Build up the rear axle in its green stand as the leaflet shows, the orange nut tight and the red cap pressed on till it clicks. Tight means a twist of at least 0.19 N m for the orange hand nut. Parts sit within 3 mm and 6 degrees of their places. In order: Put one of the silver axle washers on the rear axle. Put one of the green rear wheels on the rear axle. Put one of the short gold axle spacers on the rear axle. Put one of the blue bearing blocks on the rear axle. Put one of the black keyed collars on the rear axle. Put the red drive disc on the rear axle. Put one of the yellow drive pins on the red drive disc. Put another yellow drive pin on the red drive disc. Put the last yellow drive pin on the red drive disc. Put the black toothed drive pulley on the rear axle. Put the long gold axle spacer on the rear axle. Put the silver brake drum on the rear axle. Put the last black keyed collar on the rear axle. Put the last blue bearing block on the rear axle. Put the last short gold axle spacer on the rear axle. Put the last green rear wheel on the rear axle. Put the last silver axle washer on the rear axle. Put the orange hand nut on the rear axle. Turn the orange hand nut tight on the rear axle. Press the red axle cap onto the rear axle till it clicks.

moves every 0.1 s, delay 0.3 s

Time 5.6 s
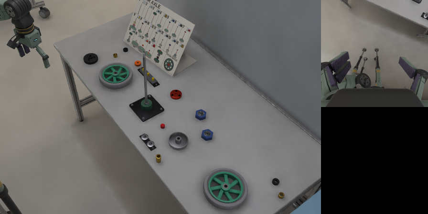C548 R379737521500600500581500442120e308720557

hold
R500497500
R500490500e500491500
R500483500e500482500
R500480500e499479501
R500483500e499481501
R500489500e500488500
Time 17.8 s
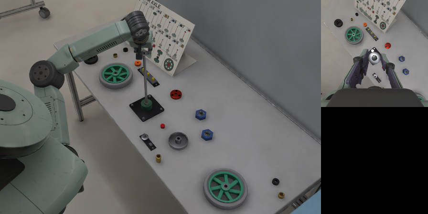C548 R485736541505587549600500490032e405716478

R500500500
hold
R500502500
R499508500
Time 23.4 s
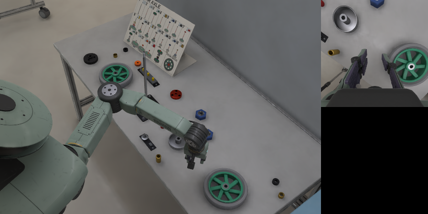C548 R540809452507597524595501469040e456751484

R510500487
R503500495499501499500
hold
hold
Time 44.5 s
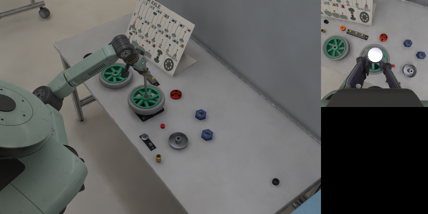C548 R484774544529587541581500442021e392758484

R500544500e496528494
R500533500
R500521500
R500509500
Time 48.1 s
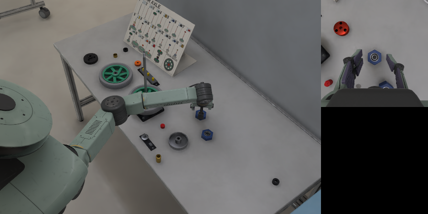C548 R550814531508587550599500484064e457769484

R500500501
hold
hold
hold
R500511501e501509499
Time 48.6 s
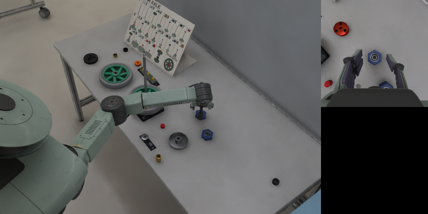C548 R550814531508586550599500484064e457769484

R500521501
R501527501
R501525501
R500519500
R500513500
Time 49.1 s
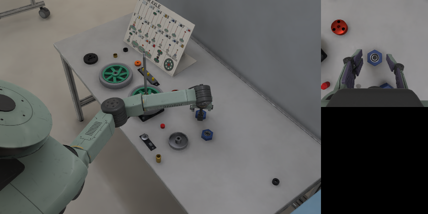C548 R550819531508586550599500484064e457772484

R500507500
R500504500
hold
hold
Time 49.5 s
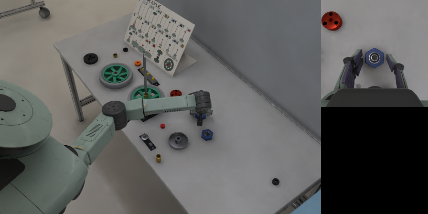C548 R550827532508586550599500484064e457776483

R500500500499500500476
hold
R500500500500500500500
hold
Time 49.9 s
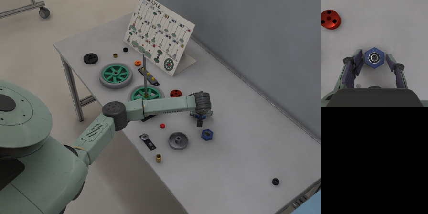C548 R550828532508586550599500484064e457776483

hold
hold
hold
hold
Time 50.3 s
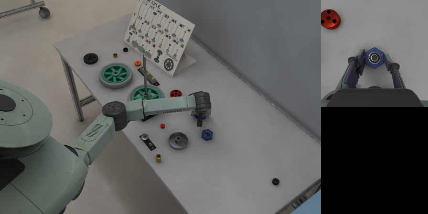C548 R550828532508587549599500484050e457776483

R500498500
R499487501
R496475501500499500500
R488465502500498500500
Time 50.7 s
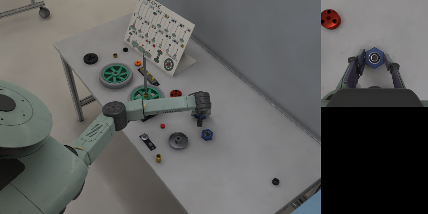C548 R550828532508587549599500484049e457776483

R481459504500497500500e485486507
R477455505500497500500
R475455505500497500500
R475453505500497500500
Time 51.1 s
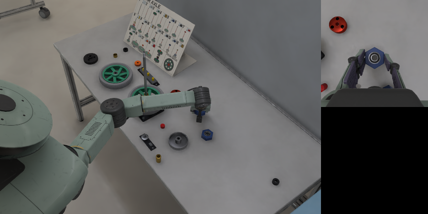C548 R547816532507586550599500486049e453770485

R475453505499497501500
R476454505500497501500
R475454506500496500500e488479503
R475453505500496500500
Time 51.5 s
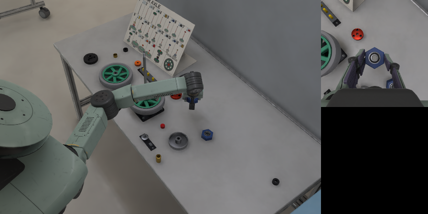C548 R537799534506586550599499489049e446764488

R475453505500497500500e483464500
R476454505500497501500e481454497
R474453506500497501500e483457495
R474453505499497500500e483459493
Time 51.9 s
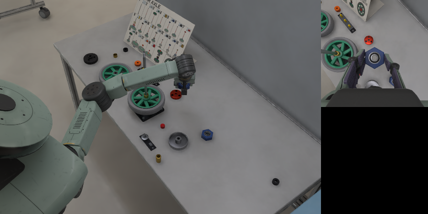C548 R526777536503587550600499495049e438750489

R475454505500497500500e485465492
R474455506500496500500
R472457506500496500500
R469459506500497500500
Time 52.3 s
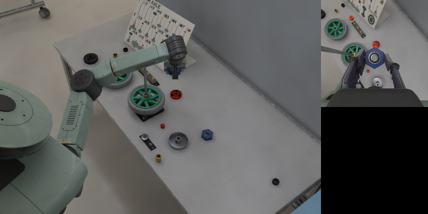C548 R516759538501587550600500499049e432736487

R466462507500497500500
R461471508500496500500
R459482508500496501500
R467497507
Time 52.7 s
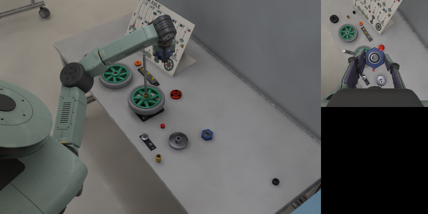C548 R503740540498587550600500504049e427725484

R479507504500499500500
R490508502
R497503501
hold
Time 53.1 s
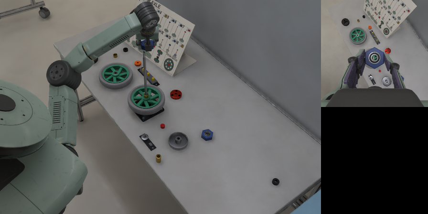C548 R487732543496587550600500508049e416721482

R500500500
R500501500
R500507500
R500515500e496511504
R500519500
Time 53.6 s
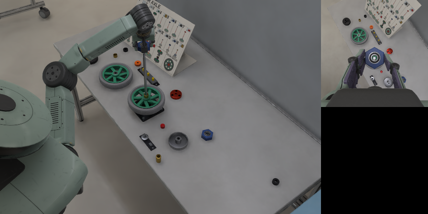C548 R485734544496587550600500509049e413722482

R499519500
R499520499
R500523499
R501527500
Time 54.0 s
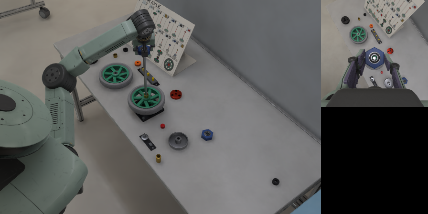C548 R485740544496587550600500509049e412726483

R500531501
R500540500e488511501
R500548500e487513501
R500554500
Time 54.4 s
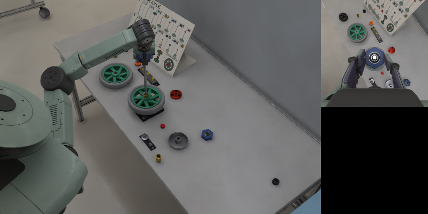C548 R485753544496587550600500509049e408733485

R500555500
R500554500
R500553499
R500549499e497525503
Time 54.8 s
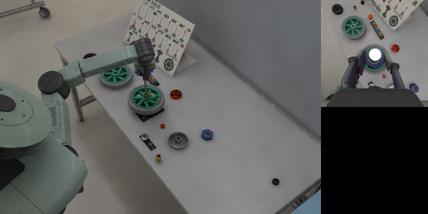C548 R485772544496587550600500509049e404738485

R500543500e497524502
R500533500e497520501
R500522499e500513501
R500510499e499504500
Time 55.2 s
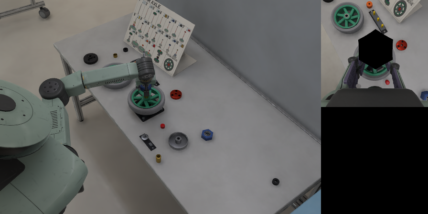C548 R485797544496587550600500509049e401751487

R500503500
hold
hold
R500501500500500500512
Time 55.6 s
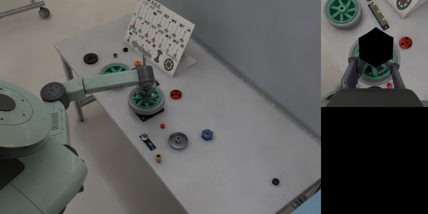C548 R485803544496587550600500509049e401754487

hold
hold
hold
hold
hold
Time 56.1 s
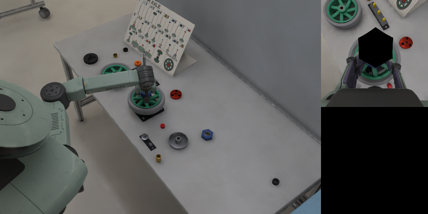C548 R485803544496587550600500509061e401755487

R500495495
R501485485
R504479473500501500479
R510481461500502500500
R520489457500505501500
